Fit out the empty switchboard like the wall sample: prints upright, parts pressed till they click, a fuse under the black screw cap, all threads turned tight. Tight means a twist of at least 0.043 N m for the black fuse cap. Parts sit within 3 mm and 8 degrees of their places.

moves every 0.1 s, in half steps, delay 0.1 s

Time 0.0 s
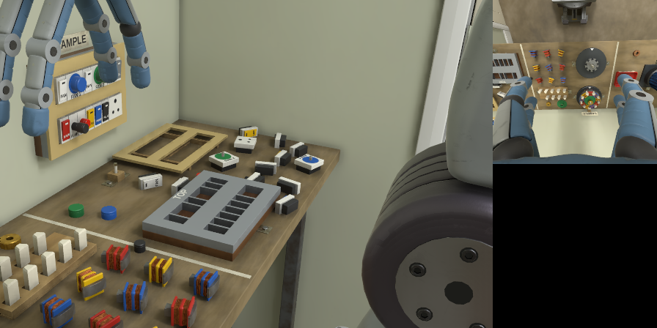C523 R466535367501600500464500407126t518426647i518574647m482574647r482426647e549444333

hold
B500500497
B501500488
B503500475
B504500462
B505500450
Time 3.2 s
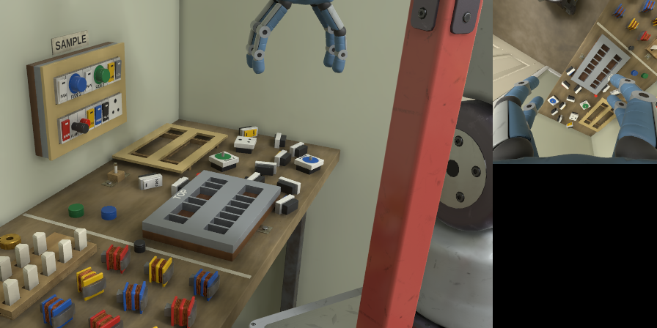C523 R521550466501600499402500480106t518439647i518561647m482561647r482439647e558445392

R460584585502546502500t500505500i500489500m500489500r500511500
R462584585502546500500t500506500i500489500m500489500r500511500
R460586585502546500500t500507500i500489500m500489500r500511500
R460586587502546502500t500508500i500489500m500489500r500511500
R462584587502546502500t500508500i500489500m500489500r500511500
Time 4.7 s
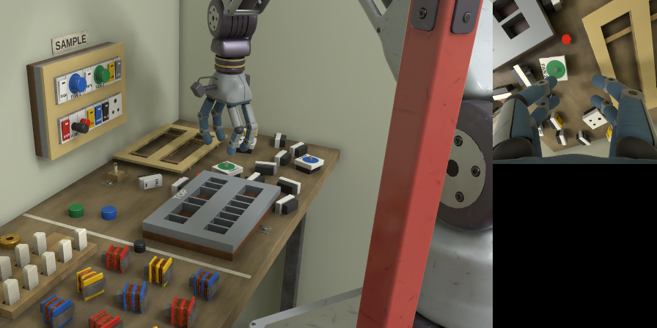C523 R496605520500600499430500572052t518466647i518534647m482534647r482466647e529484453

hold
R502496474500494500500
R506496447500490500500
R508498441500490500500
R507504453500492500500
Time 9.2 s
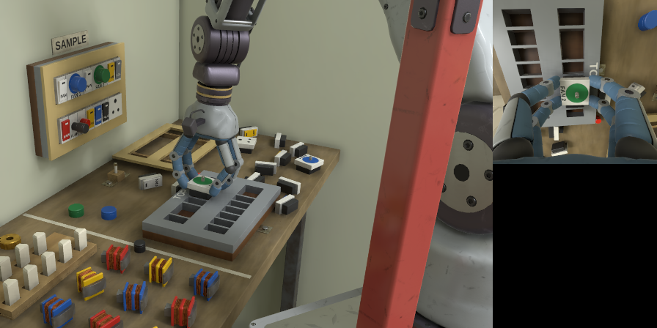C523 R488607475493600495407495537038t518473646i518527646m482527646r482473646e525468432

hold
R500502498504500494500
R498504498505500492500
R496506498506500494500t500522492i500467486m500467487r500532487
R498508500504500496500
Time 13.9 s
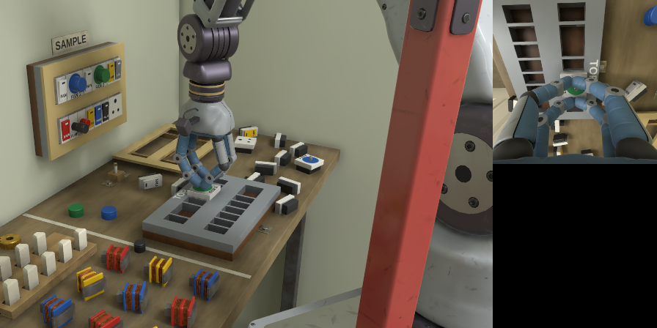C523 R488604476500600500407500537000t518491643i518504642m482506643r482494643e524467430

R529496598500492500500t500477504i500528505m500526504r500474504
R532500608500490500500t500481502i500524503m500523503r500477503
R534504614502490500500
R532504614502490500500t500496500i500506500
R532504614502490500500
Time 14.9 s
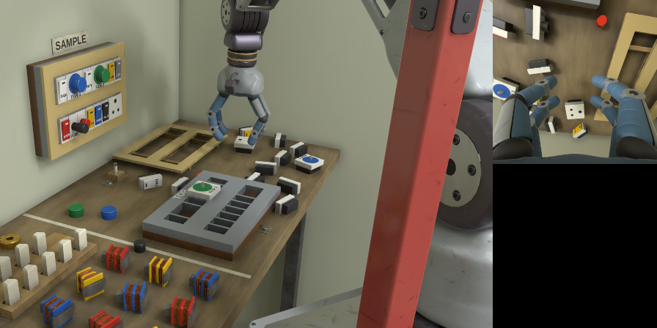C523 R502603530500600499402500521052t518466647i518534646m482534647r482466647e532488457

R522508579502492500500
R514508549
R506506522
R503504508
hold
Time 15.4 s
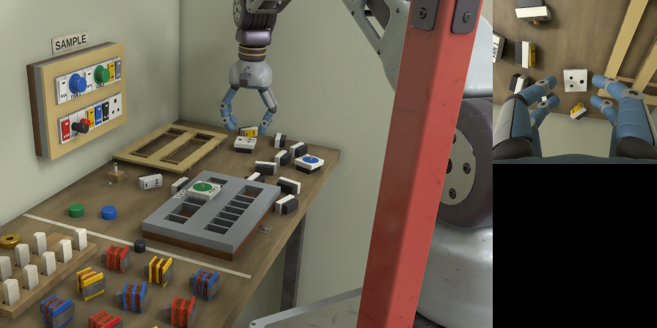C523 R507605547500600500401500516052t518466647i518534646m482534647r482466647e535501467

hold
R498516496
R496532494
R496540496
R498534498t500502500i500498500m500498500r500502500
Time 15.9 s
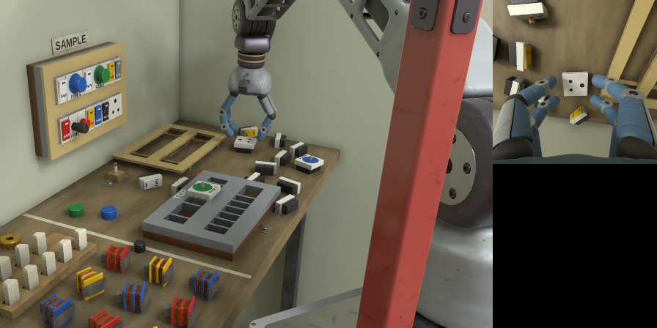C523 R506609547500600500401500516052t518466647i518534646m482534647r482466647e534502467

R500528500t500505500i500495500m500495500r500505500
R500518500t500505500
Rt500505500i500495500m500495500r500505500
R500502500t500501500i500499500m500499500r500501500
Rt500516495i500478493m500477493r500523493
Rt500530487i500459481m500458480r500542480
R500498500t500536483i500452473m500451472r500549472
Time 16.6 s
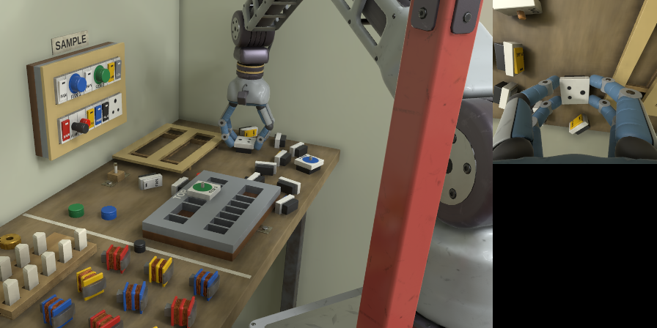C523 R506614547500600500401500516039t518472646i518528646m482528646r482472646e534505469

R500484500t500532485i500455477m500454476r500545476
R500466500t500530487i500457479m500457478r500542479
R500444496t500528488i500459481m500459480r500540481
R501436484500502500500t500527489i500460482m500460481r500539482
R501448454498504500500i500461482
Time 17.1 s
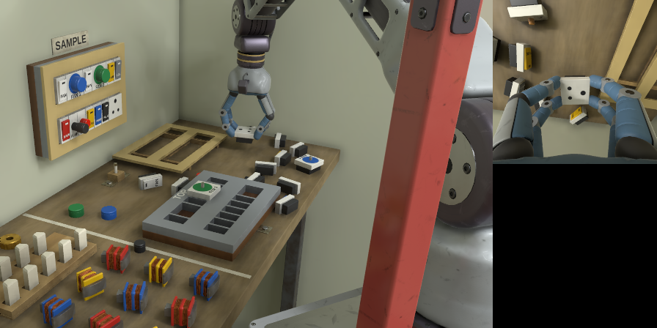C523 R506606546500600500401500516038t519474646i518528646m482528646r482473646e534502467

R501472424498508498500r500538482
R501488400498510498500
R502494388500510500500
R502498384498510500500
R502500384498512500500
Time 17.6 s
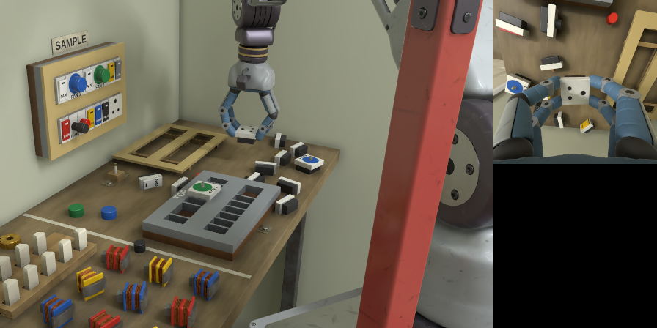C523 R507600524500600500403500523038t519474646i518528646m482528646r482473646e535483455

R502500384498512500500
R502498384498510500500t500526490i500461483m500461482r500538483
R502498384498510500500
R500500386498510498500
R501502400498510498500
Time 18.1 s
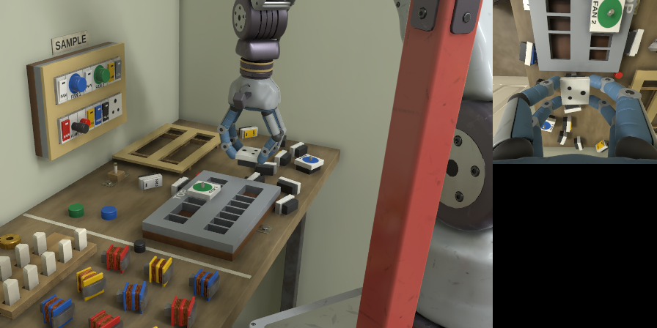C523 R508600493500600500406500533038t519474646i518528646m482528646r482473646e536468439

R500508420498508500500
R503512452
R501512480
R500508498
R500502500
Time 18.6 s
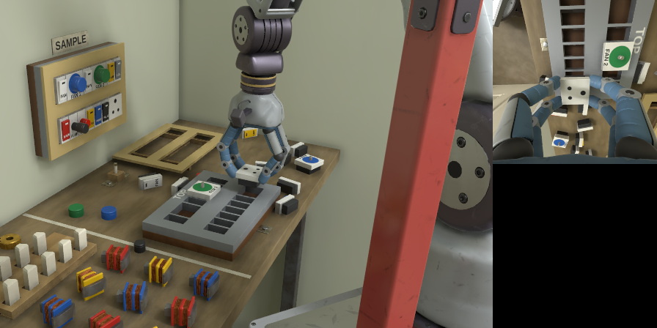C523 R509602479500600499407501537038t519474646i518528646m482528646r482473646e536463431

hold
hold
R500510500496500504500
R502518500493500511500
R502518500493500511500
R502512500496500506500
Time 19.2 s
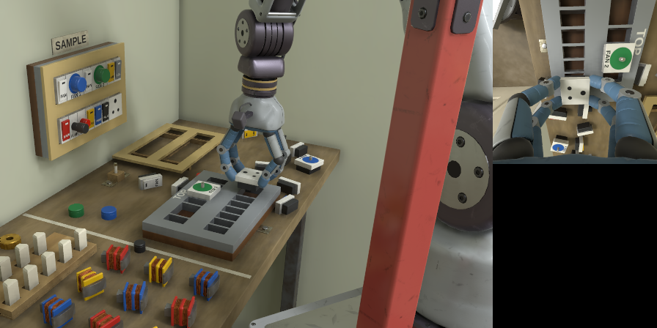C523 R509604479497600496407499537038t519474646i518528646m482528646r482473646e536464433

R500510500
R502506502
R502504502
R502502502502500498500
R500502500504500494500
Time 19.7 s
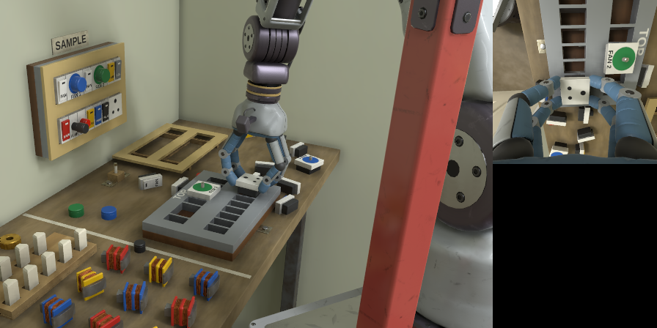C523 R509606479494600494407497537038t519474646i518528646m482528646r482473646e536465435

R498504498505500492500
R498506496505500492500
R498508496
R500510498
R500510498
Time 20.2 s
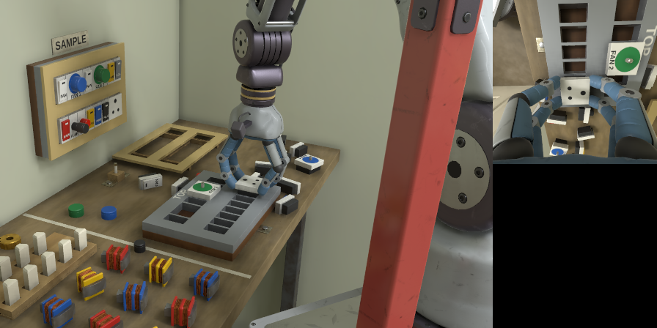C523 R509608479500600498407500537038t519474646i518528646m482528646r482473646e534466435

R500506498
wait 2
R500500500t500519493i500470489m500470488r500529489
Rt500507499i500489498m500489498r500510498
Rt500499500i500500501m500500501r500500501
Ri500501500m500501500r500499500
hold
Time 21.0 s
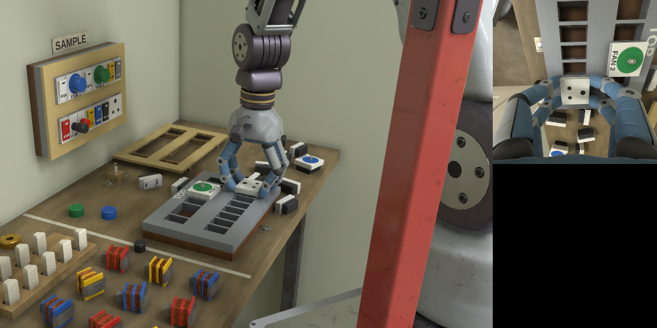C523 R509609479500600498407500537041t518472646i518529646m482529647r482472646e533466435

Rt500500499i500500499m500500499r500500499
Rt500498500i500502500m500502500r500498500
R500498500t500493500i500506500m500507500r500493500
R500490500502500498500t500490501i500509500m500510500r500488500
R498482500t500501500i500498500m500499500r500501500
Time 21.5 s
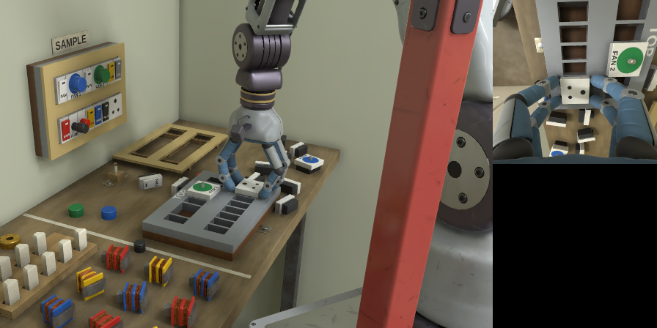C523 R509609479500600498407500537051t518467646i518534646m482534646r482467646e533466435

R498478500502500500500t500509500i500492500m500491500r500509500
R498480500502502502500t500512500i500488500m500488500r500512500
R500486500t500511500i500489500m500489500r500511500
Rt500510500i500489500m500489500r500510500
Rt500504499i500494499m500493499r500507499
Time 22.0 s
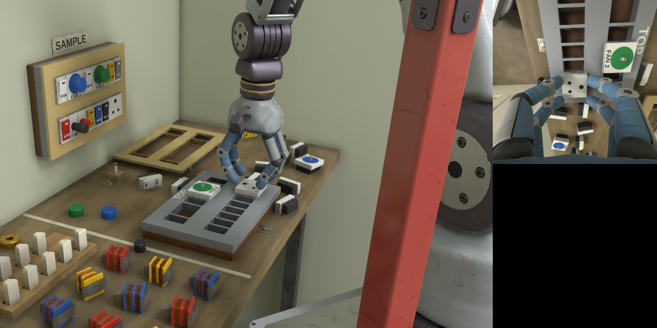C523 R508604479500600500407500537030t519477646i518524646m482524646r482476646e535464432

Rt500516494i500476491m500475491r500525491
Rt500501500i500499500m500499500r500501500
Rt500502500i500496499m500496499r500504499
Rt500494503i500509504m500509504r500491504
R500502500
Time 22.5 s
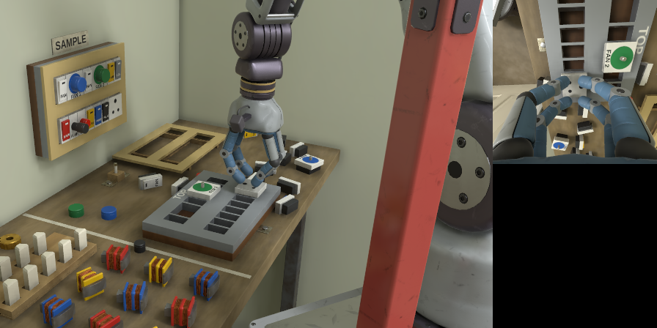C523 R508604479500600500407500537011t518485645i518513644m482513644r482487644e535464432

R500508500i500504502
R500516500
R500522500
R500524500
R500532500i500499500m500499500r500501500
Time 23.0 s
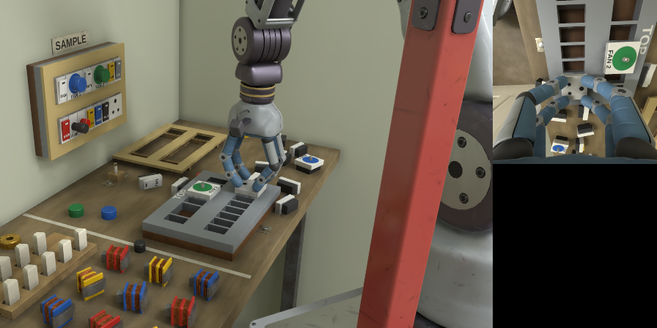C523 R508606479500600500407500537018t519482646i518517646m482517646r482483646e534465433

R500538500t500505499i500492498m500492498r500508498
R502538498t500512496i500482493m500482493r500518493
R502538498t500520491i500471486m500471486r500529486
Rt500523490i500471483m500470483r500529483
Rt500516495i500485492m500480489r500520489
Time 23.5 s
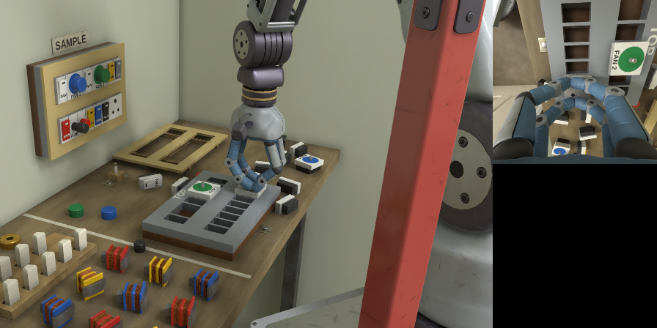C523 R510608478501600499407501537000t518489641i518500639m482505641r482495641e534466435

R494526502t500511498i500492497m500486494r500514494
R492516503t500509499i500495498m500489496r500511496
R492504503t500507500i500496499m500491497r500509497
R494494502t500505500i500500501m500495498r500506498
R496484502t500502501i500504502m500499500r500502500
R500480500t500492503i500515505m500512504r500489504
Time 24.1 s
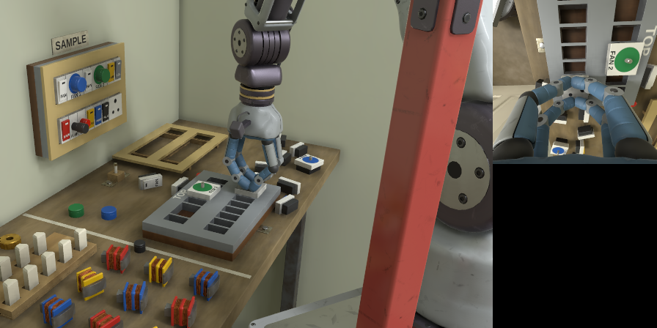C523 R508607479500600499407501537000t518490643i518502642m482505642r482494642e534465434

R500484500r500489504
hold
hold
hold
R500504500
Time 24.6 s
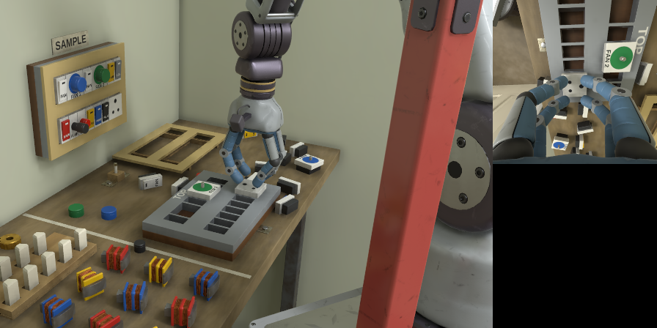C523 R508604479500600500407500537018t518483646i518517646m482517646r482483647e535464432

R500508500
R502512500
R502514500
R500516500500498500500
R500518502
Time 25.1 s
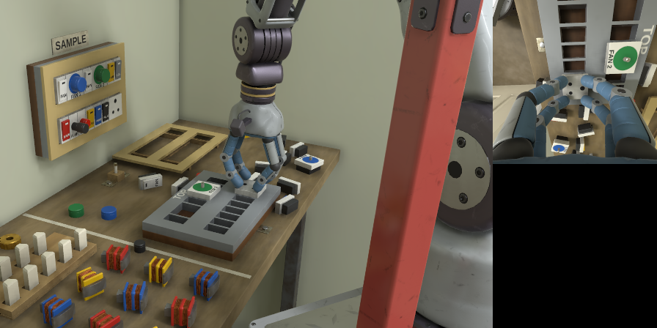C523 R509606479500600500407500537018t518483646i518517646m482517646r482483646e534465433

R500520502
R500526500
R498530498t500500501i500501501
R498532496500500500500m500501501
R498536496
R500538498
Rr500500502
R500540498t500500502
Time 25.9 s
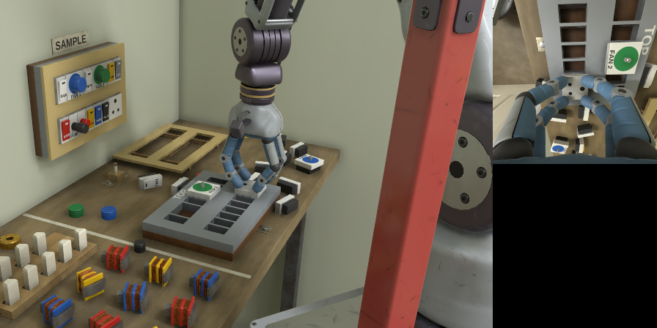C523 R509606479500600500407500537018t518483646i518517646m482517646r482483646e534465434

Ri500502502m500502502
hold
R498538498
R498528498i500502502m500502502
R500514498
R502492504
R511474513502504502500t501499502i500504502m500504502r500498502
R531470540502510500500t500495500i500505500m500506500r500495500
R551480569500516500500t500492499i500507499m500507499r500492499
